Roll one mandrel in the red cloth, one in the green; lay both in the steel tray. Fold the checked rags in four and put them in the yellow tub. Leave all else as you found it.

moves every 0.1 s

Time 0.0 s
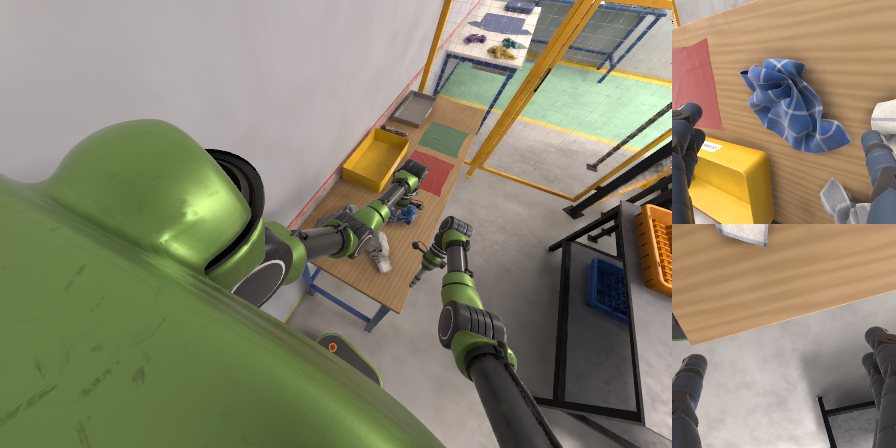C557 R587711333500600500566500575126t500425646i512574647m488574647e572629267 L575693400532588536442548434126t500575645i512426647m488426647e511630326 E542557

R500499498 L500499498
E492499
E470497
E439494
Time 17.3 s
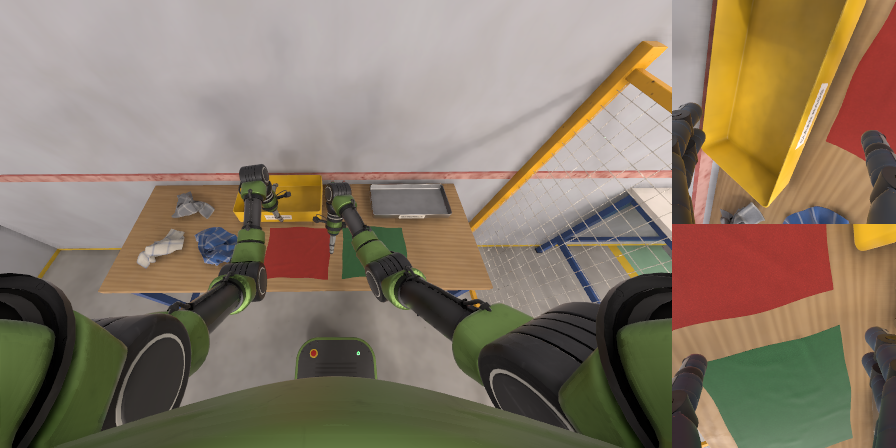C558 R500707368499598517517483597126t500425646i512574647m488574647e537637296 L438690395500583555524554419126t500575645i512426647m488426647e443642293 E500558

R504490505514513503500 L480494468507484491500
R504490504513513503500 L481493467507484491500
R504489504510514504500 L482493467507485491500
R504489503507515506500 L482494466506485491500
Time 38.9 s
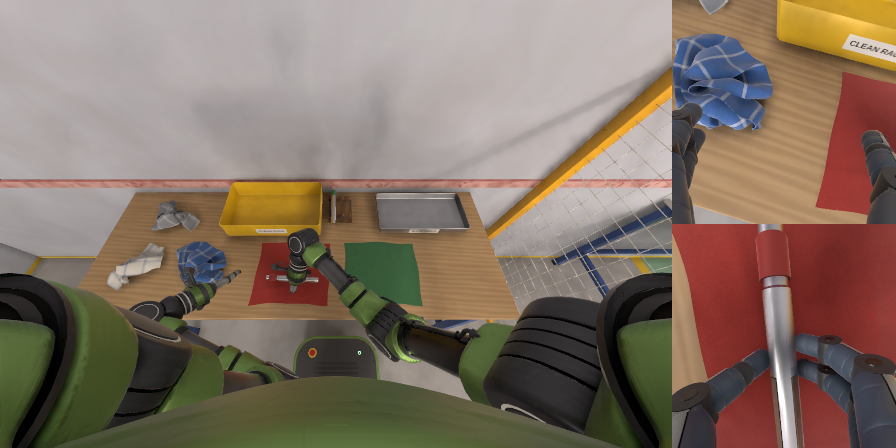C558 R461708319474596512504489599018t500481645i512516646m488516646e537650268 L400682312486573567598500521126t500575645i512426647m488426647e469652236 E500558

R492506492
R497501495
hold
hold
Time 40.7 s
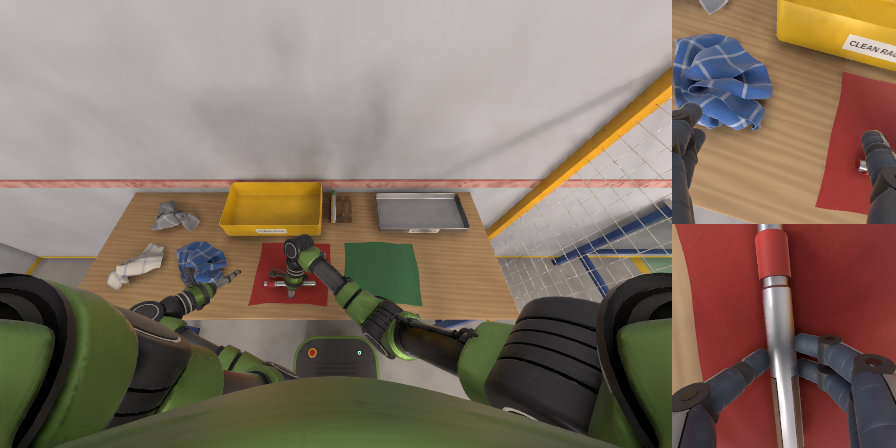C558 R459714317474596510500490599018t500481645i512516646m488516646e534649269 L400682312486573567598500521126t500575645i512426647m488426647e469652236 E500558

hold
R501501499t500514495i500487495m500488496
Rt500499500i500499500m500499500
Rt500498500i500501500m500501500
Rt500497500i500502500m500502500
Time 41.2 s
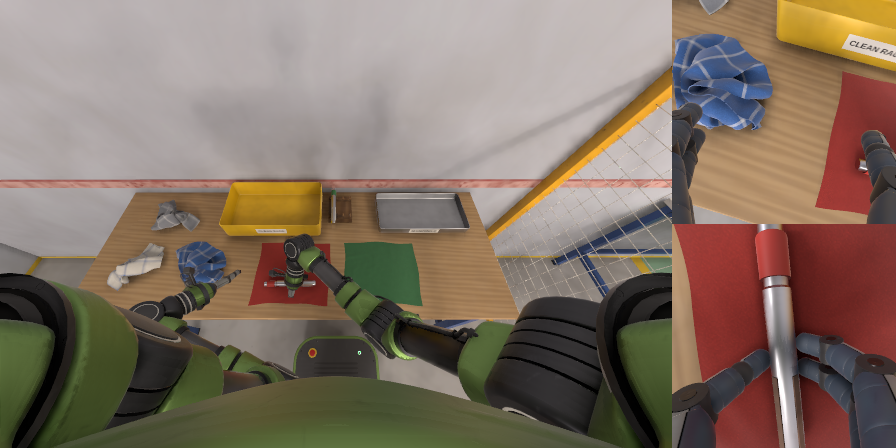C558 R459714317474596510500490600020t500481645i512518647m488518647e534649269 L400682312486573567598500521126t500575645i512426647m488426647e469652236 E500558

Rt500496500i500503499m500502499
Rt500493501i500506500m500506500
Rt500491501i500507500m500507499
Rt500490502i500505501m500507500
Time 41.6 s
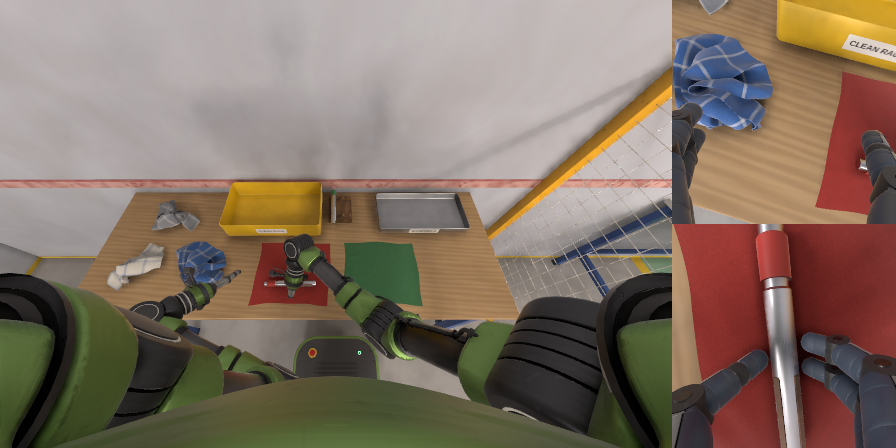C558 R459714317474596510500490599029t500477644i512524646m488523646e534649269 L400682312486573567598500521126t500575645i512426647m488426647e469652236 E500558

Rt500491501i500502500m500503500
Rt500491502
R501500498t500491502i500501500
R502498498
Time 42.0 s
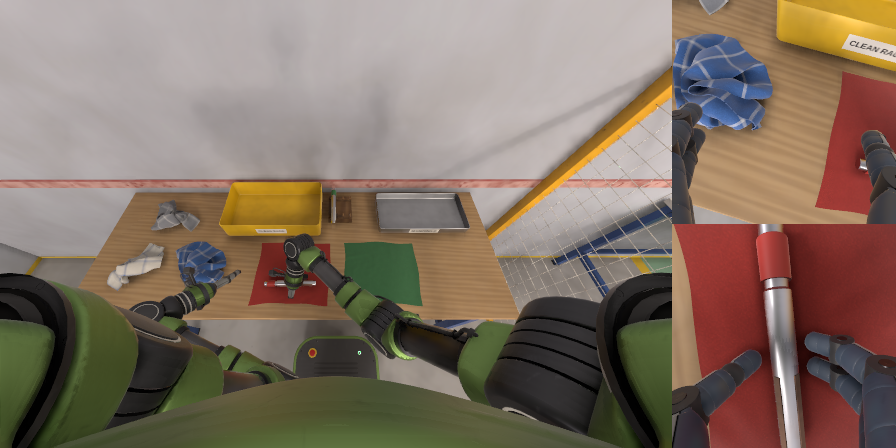C558 R459714317474596510500490600037t500472645i512526647m488526646e534649269 L400682312486573567598500521126t500575645i512426647m488426647e469652236 E500558

R503494497t500491501i500502500m500501500
R503489497
R503485497t500499500i500503500m500503500
R503483497t500504499
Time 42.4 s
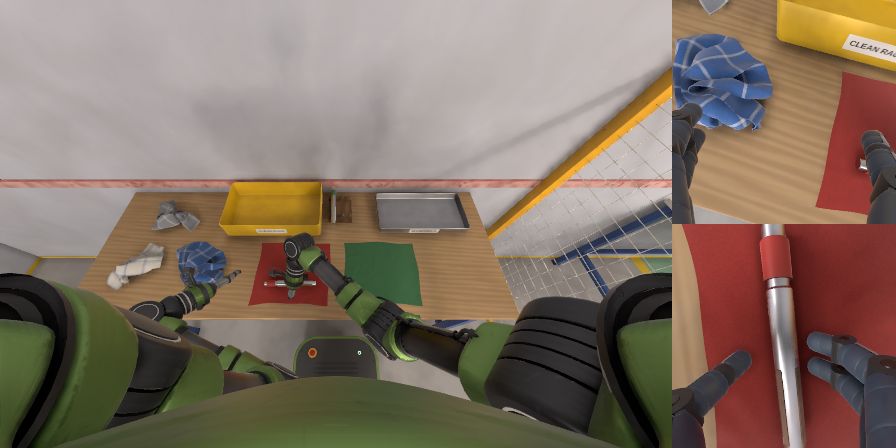C558 R460711317474596510500490599047t500464646i512528647m488528646e535649268 L400682312486573567598500521126t500575645i512426647m488426647e469652236 E500558

R503484497i500502500
R503487498t500504499
R502491498t500502500m500501500
hold
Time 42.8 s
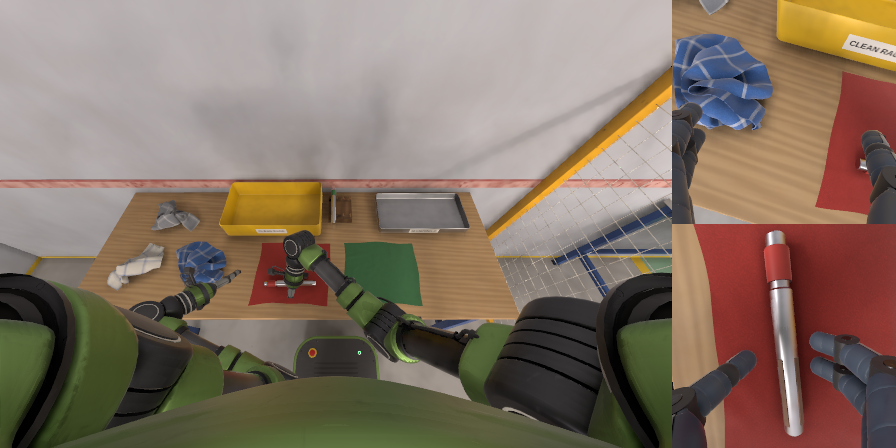C558 R460706316474596510500490599044t500468645i512530647m488529646e536650268 L400682312486573567598500521126t500575645i512426647m488426647e469652236 E500558

hold
hold
B499500500
B491500500
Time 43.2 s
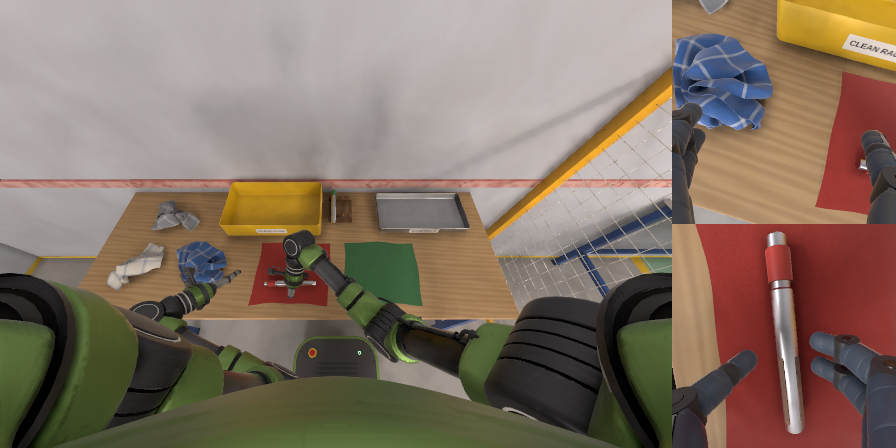C558 R460706316474596510500490600044t500469645i512530647m488530646e536650267 L400682312486573567598500521126t500575645i512426647m488426647e469652236 E500558

B478500500
B470500499
B474500499
B486500500
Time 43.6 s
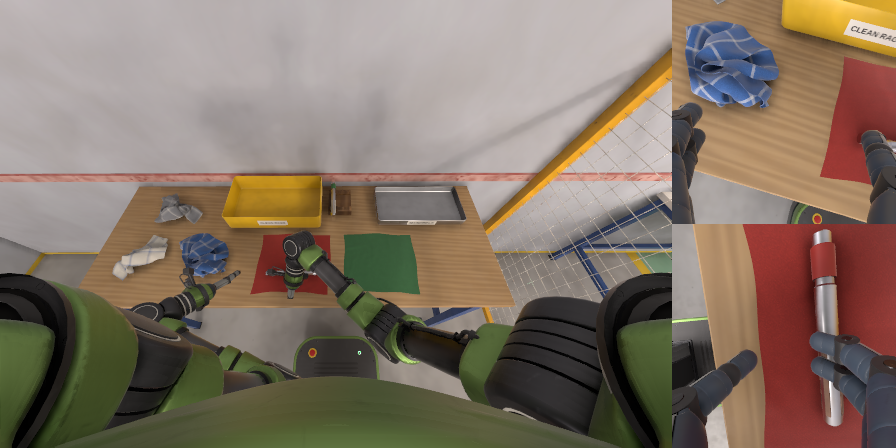C558 R460706316474596510500489599044t500469645i512530647m488530646e536650268 L400682312486573567598499521126t500575645i512426647m488426647e469652237 E500558

hold
hold
hold
hold
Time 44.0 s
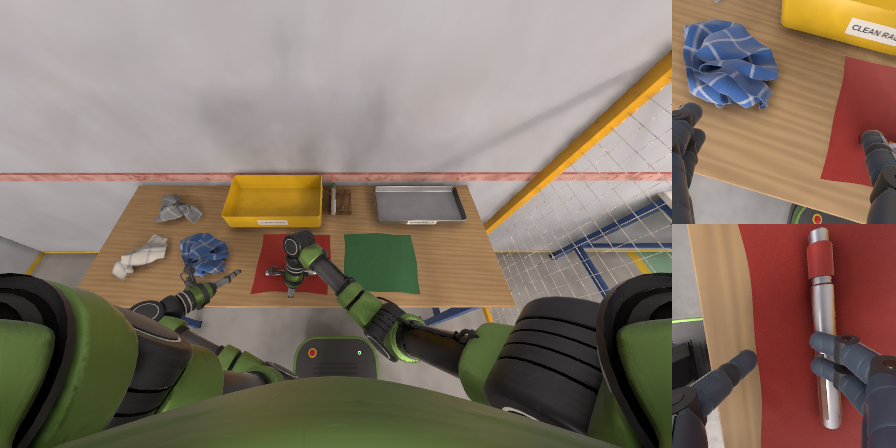C558 R460706316474596509500490600044t500469645i512530647m488530646e536650266 L400682312486574566598500521126t500575645i512426647m488426647e468652235 E500558

hold
hold
hold
hold
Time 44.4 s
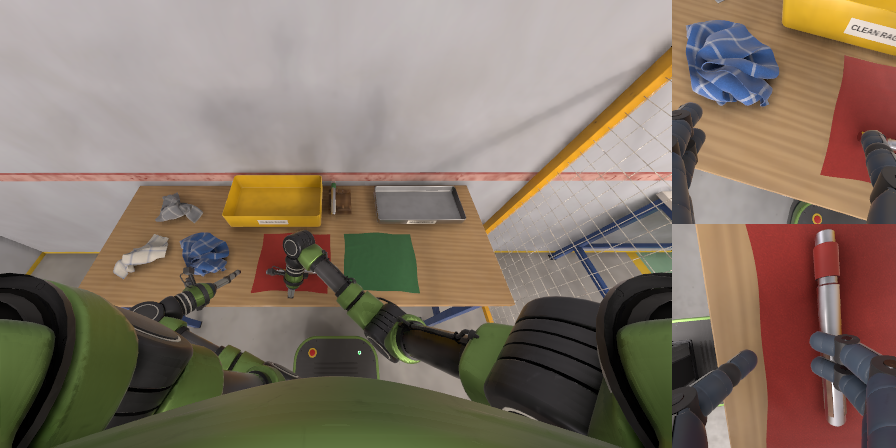C558 R460706316474596510500490599044t500469645i512530647m488530646e536650268 L400682313486573567598499521126t500575645i512426647m488426647e469652238 E500558

hold
hold
hold
hold
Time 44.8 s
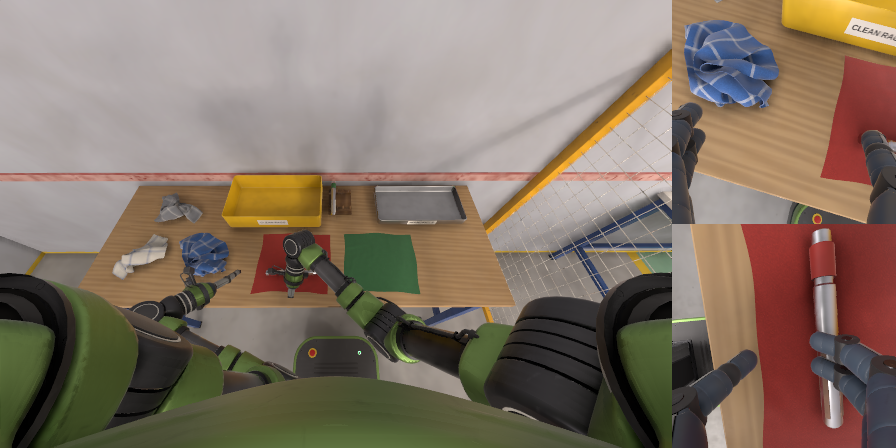C558 R460706316474596510500490599044t500469645i512530647m488530646e536650267 L400682312486573567598500521126t500575645i512426647m488426647e469652236 E500558

R502498498500503500500 L502499498499500500500t500497501i500502501m500502501
R504498498499505500500 L504500498t500493503i500506502m500506502
R507497499499509499500 L506501499497499499500t500496501i500503501m500503501
R509497498498512499500 L508502499496499498500t500489504i500509503m500509503
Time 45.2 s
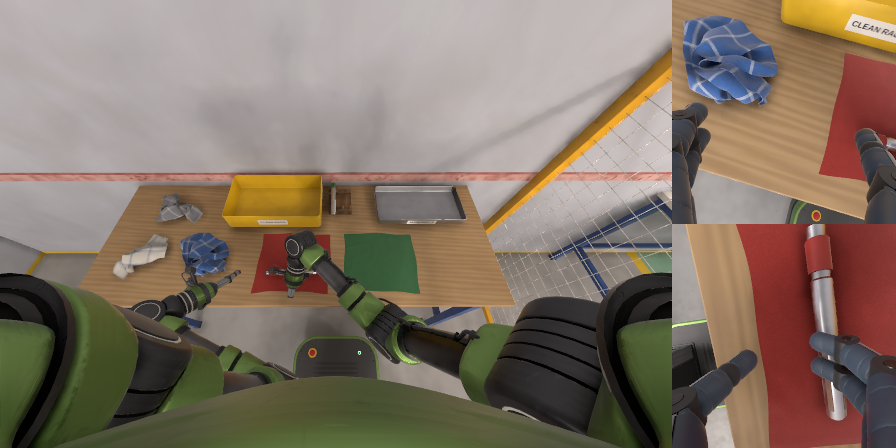C558 R462705316476596511507491599044t500469645i512530647m488530646e537650267 L401683312486575565598499521123t500570647i512430648m488430648e469652236 E500558

R510496497498516499500 L509502499495499498500t500499498i500502499m500502499
R511495497498518499500 L510503499495499498500
R512495497498519499500 L510503498494499498500t500503497i500499498m500499498
R512496497498519499500 L510504499494499498500t500499499i500501499m500501499
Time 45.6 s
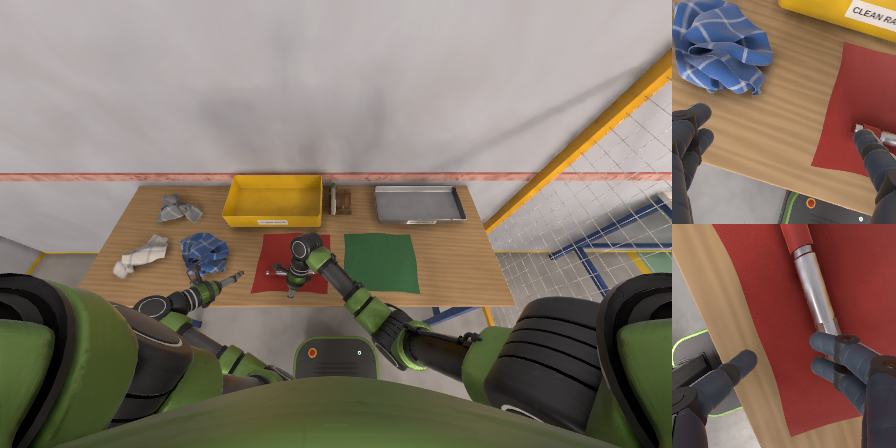C558 R465704315480597513528493596044t500469645i512530647m488530646e541652264 L404684312488579559597498522119t500569646i512433647m488433647e469652235 E500558

R511497497498519499500 L510505499494499497500t500496499i500503499m500503499
R511498498497519499500 L511506499494499497500t500496500i500503500m500503500
R511498498497518499500 L511507499494499497500t500496500i500504500m500504500
R511498498497518499500 L511507499494499498500t500495500i500504500m500504500
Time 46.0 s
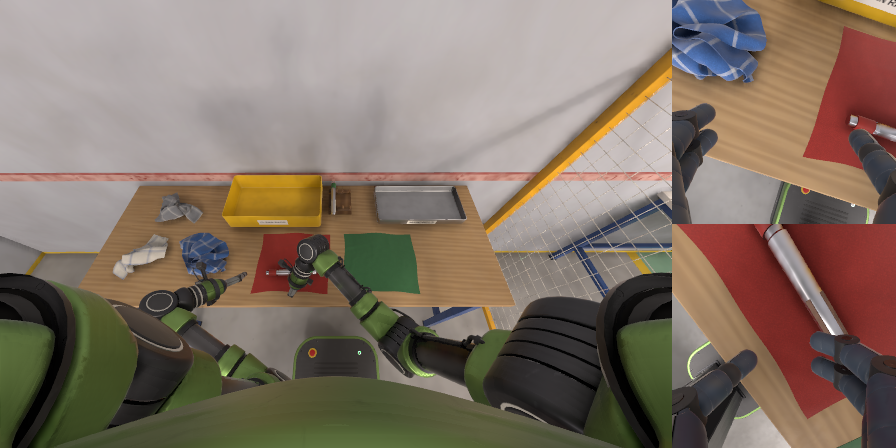C558 R469703315484598513549496587044t500469645i512530647m488530646e545653260 L408686312490584553597497524110t500564646i512437647m488437647e469652233 E500558

R510498497498518499500 L511507499494498498500i500504500m500504500
R510499497498519499500 L511507499494498498500t500496500i500507500m500507500
R510500498498519499500 L511507499494499498500t500495500i500504500m500504500
R510500498497519499500 L511508499494499497500t500495500i500507500m500507500
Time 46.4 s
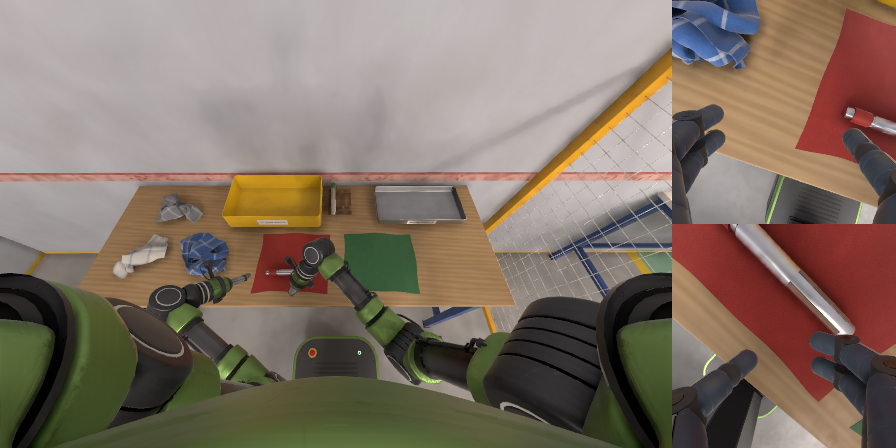C558 R472703315488598514565497576044t500469645i512530647m488530646e548654257 L411689312491588547597496526099t500559646i512443647m488443647e468651231 E500558

R510500498497519499500 L511509500494499497500t500495500i500504500m500504500
R510500498497519499500 L511509500495499497500t500495500i500504500m500504500
R510502498497519499500 L511509500495499498500t500495500i500504500m500504500
R510502498497518499500 L511509499494499498500t500495500i500508500m500508500
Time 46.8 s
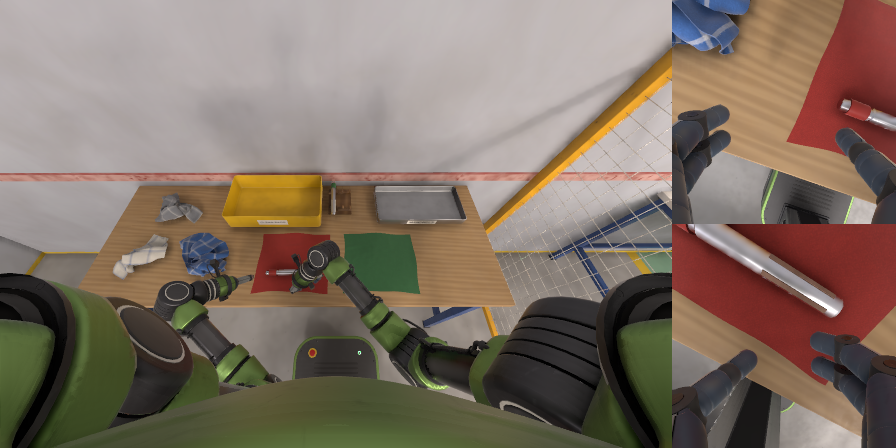C558 R476704314493599512582499557044t500469645i512530647m488530646e551654254 L415693312493591540596495528087t500552646i512448647m488448647e467651229 E500558

R509502498497518498500 L512509499494499498500t500495500i500504500m500504500
R509502498497518498500 L511509500494499498500t500495500i500504500m500504500
R509502498498519498500 L511510500492500498500t500495500i500505500m500505500
R509503499498519499500t500501500i500499500 L511510500490501499500t500495500i500509500m500509500
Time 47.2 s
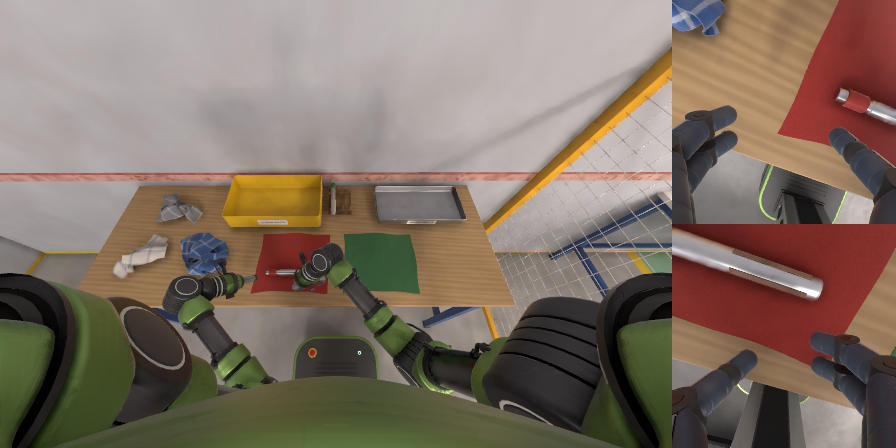C558 R479705314498600509593499537044t500469645i512530647m488530646e553655251 L418696312495595532596495529075t500546646i512455647m488455647e466651228 E500558

R509503498497519499500m500499500 L512511501489502500500t500495500i500505500m500505500
R509504499497519499500 L512512501489502500500t500495500i500505500m500505500
R509504499497519499500 L512513502489502500500t500495500i500505500m500505500
R509505498497518499500 L511514502489502500500t500495500
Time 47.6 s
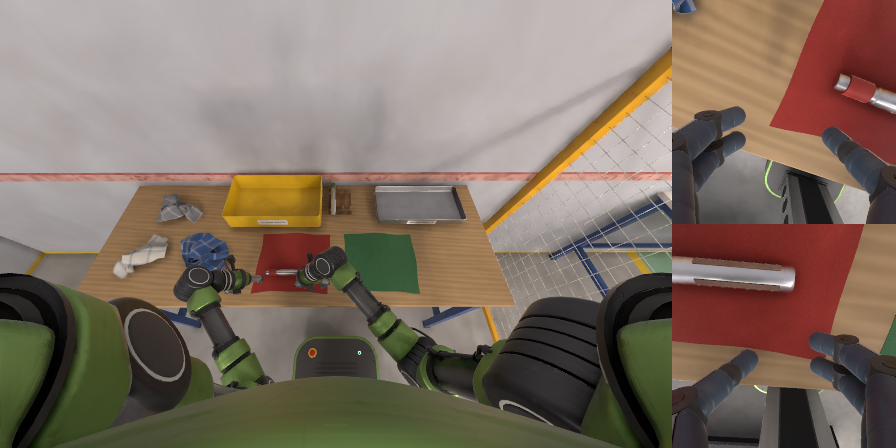C558 R482706314501600505599499515042t500470645i512529647m488529646e555655249 L423701312496598519596499527062t500540646i512461647m488461647e461652229 E500558

R509505498497518498500 L512515502489502500500t500495500i500505500m500505500
R508505498498518498500 L512515502489502500500t500495500i500505500m500505500
R507505499498518499500i500501500 L512514502490502500500t500495500i500505500m500505500
R507505498498516499500i500501500 L510513502491502500500t500495500i500505500m500505500
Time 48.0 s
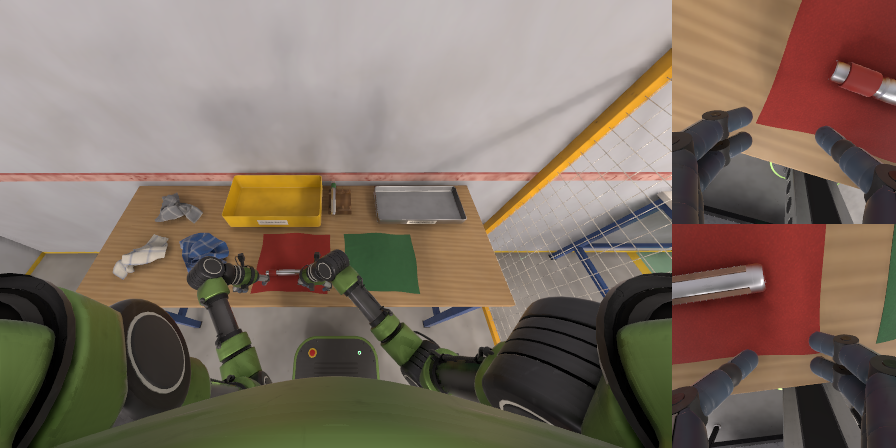C558 R484708313503600502600497494042t500470645i512529647m488529646e557655247 L426706313496600506597503524051t500534646i512467647m488467647e457653231 E500558

R506505499498513499500i500501500 L508510502492502500500t500497500i500502500m500502500
R505503499499509499500i500499500 L507508501494501500500t500491498i500508498m500508498
R503502499499505499500i500499500 Lt500498500i500503500m500503500
R502500499500503500500 L502502499t500492498i500507499m500507499
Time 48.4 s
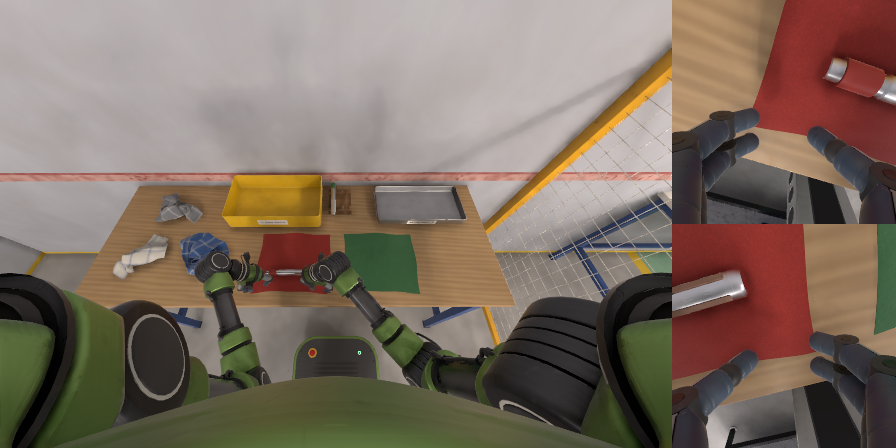C558 R486709313504600499599496484042t500470645i512529647m488529646e558655246 L428709314496600500597504523040t500529645i512472646m488472646e454654233 E500558

Lt500502501i500499501m500499501
hold
R500500499
R500500499
R500501499 L501500500
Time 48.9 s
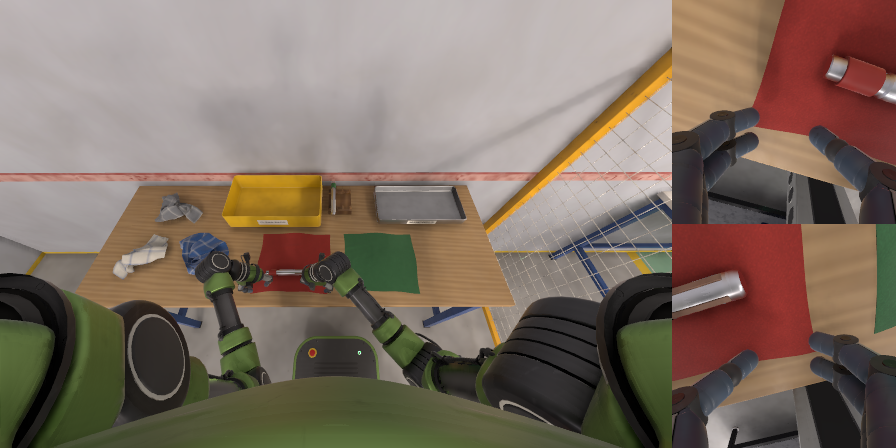C558 R486709313504600499598496483042t500470645i512529647m488529646e558655246 L428709314496600500597504523041t500530646i512471647m488471647e454654233 E500558

R500502499 L501502500
R500504500 L501505500
R500507500 L501507499
R500508500 L501508499
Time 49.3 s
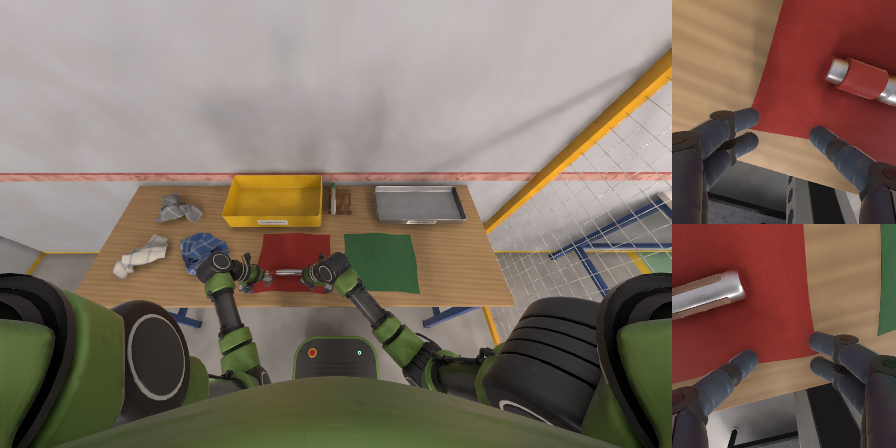C558 R486711313504600499598496483042t500470645i512529647m488529646e558655246 L429711314496600500597504523042t500530646i512471647m488471647e454654233 E500558

R500509500 L501509500
R500509500 L501509500
R501507500 L500507500
R501505500 L500504500
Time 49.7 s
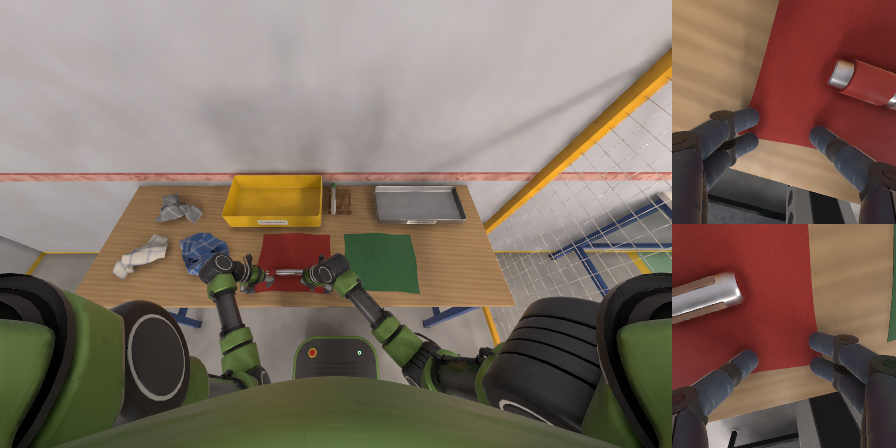C558 R486714314504600499598496483042t500470645i512529647m488529646e558655246 L429714314496600500597504523042t500530646i512471647m488471647e454654234 E500558

hold
hold
hold
Rt500502500i500498500m500499500 Lt500498499i500502499m500502499
R500501499t500508498i500494499m500494499 L501501499t500494499i500505499m500505499
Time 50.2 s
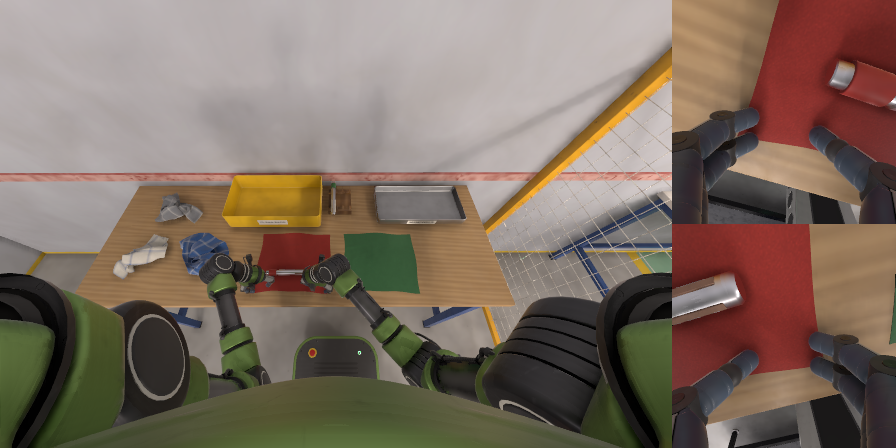C558 R485714314504600500598496483041t500470645i512528647m488529646e558655246 L429714314496600500597504523041t500530645i512472647m488472647e453654234 E500558

Rt500503500i500498500m500498500 Lt500497500i500502500m500502500
R500501499t500509498i500493499m500493499 Lt500494499i500505499m500505499
Rt500498501i500502500m500501500 Lt500500501i500499500m500499500
Rt500498501i500501500 Li500499500m500499500
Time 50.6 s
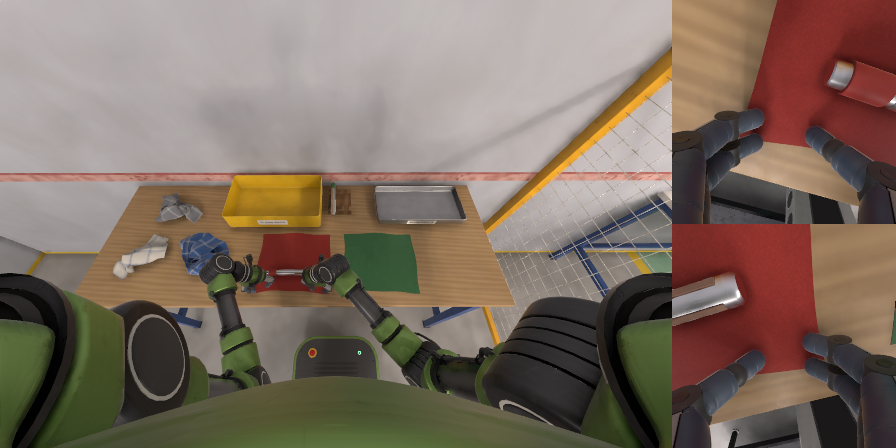C558 R485715314504600500598496483031t500476644i512523646m488524646e558655246 L429715314496600500597504523034t500526645i512476646m488476646e454654234 E500558

R500500499t500498502i500502501m500501501 Lt500498500i500501500m500501500
Rt500501501i500498501m500497501 L501501499t500497500
R499501499t500505499i500496499m500496499 Lt500495499i500503500m500503500
Rt500501500i500497500m500497500 L502501499t500486496i500509498m500509498
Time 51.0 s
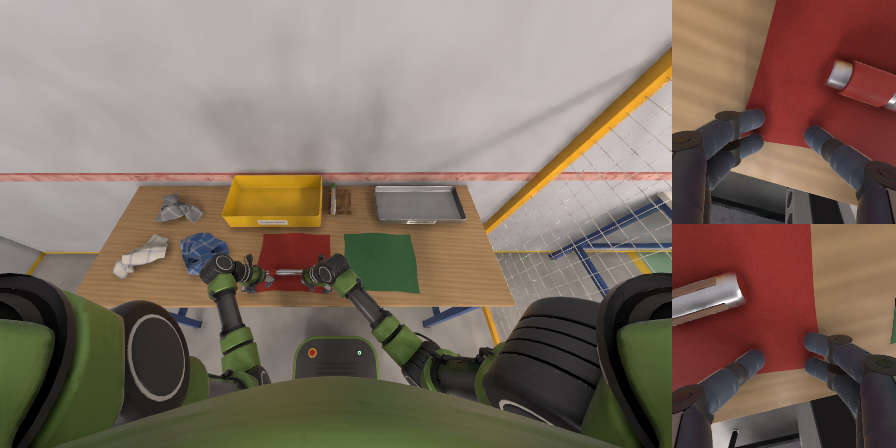C558 R485714314504600500598496483031t500476645i512524647m488524646e557655247 L429714314496600500597504523032t500525645i512476646m488476646e453654234 E500558

Rt500507498i500495499m500496499 Lt500497499i500501500m500501500
Rt500499500i500501500m500501500 Lt500491498i500507499m500507499
Rt500499501i500501501m500501501 Lt500506502i500497501m500497501
R501500499i500501500 Lt500505502
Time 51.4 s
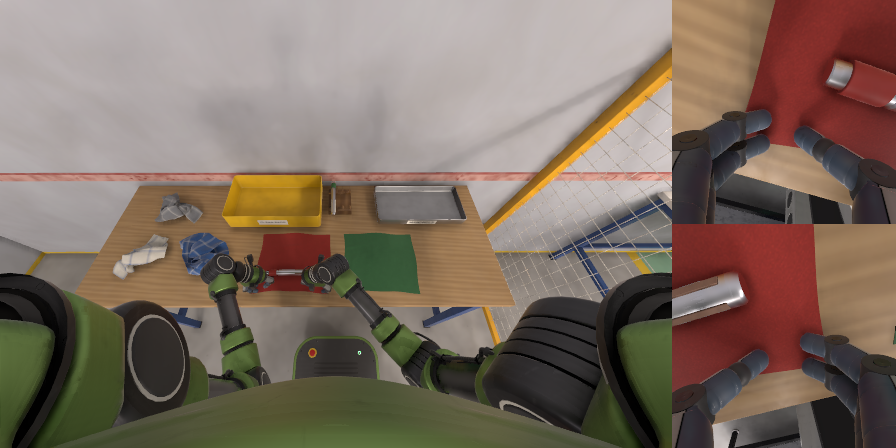C558 R485715314504600500598496483027t500478644i512522646m488522646e558655247 L429715314496600500597504523019t500517643i512482645m488482645e454654233 E500558

R500500499t500503499i500496499m500496499 Lt500505502i500498501m500498501
Rt500511497i500489497m500490497 L501500500t500503502
Rt500516494i500486496m500486496 L501500500
Rt500512496i500490497m500490497
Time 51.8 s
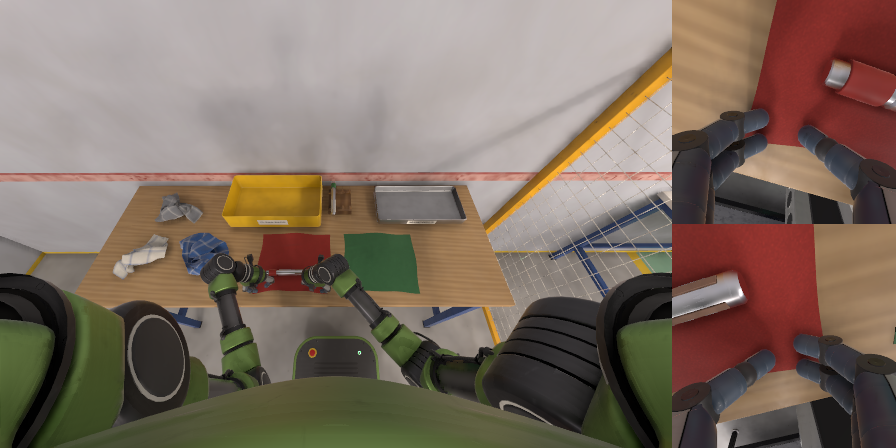C558 R485715314504600499598496483010t500487642i512514644m488515644e557655247 L429715314496600500597504523024t500520645i512479646m488479646e454654234 E500558

R500499500t500491503i500507502m500506502 Lt500503501
Rt500489505i500508503m500507503 Lt500499500
Rm500507503 Lt500494498i500505499m500505499
R499500500 L501501499t500498500i500501500m500501500
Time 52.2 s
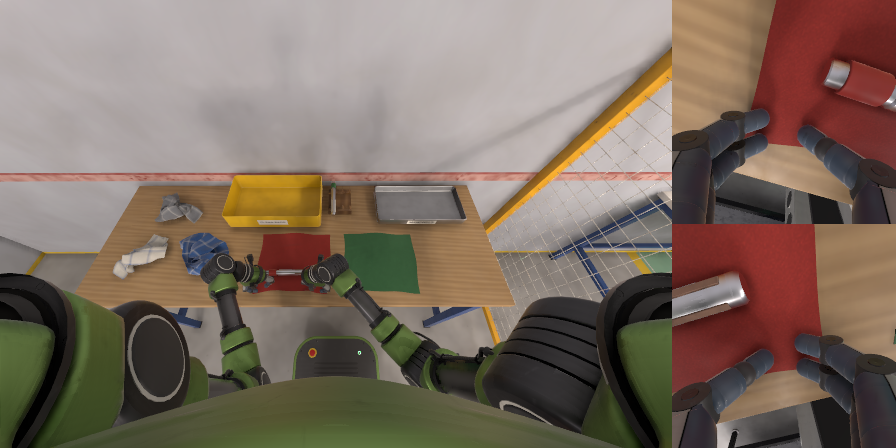C558 R485715314504600500598496483018t500482644i512518646m488518646e557655247 L430715314496600500597504523022t500519645i512480646m488480646e454654234 E500558

Ri500501501 Lt500493498i500506499m500506499
Rt500497501 Lt500500501i500501500m500501500
Lt500504502i500499501m500499501
Rt500501500i500498499m500498499 Lt500502501i500499500m500499500
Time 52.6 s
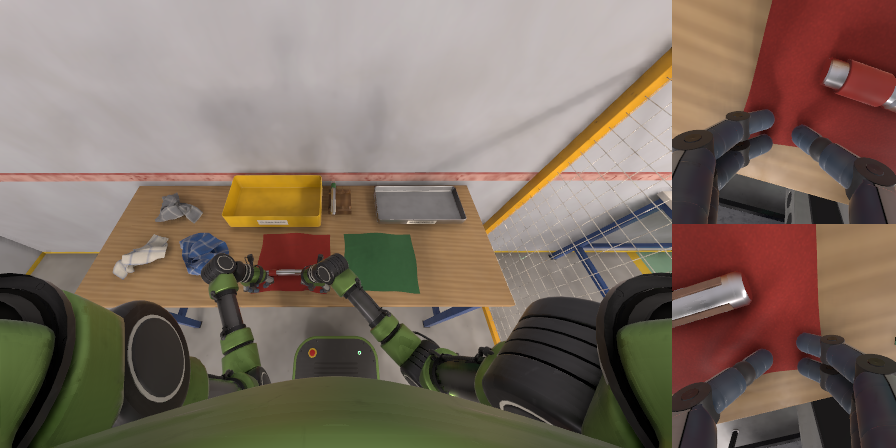C558 R484715314504600500598496483019t500482645i512519647m488518646e557655247 L430715314496600500597504523015t500516644i512483646m488483646e454654234 E500558

Rt500508498i500492498m500493498 L501500500t500497499i500503499m500503499
R500500499t500514495i500487496m500488496 Lt500500501i500501500m500501500
R500500499t500515494i500488496m500488496 Lt500497499i500503499m500503499
Rt500494503i500504502m500504502 L501500499t500494498i500505499m500505499
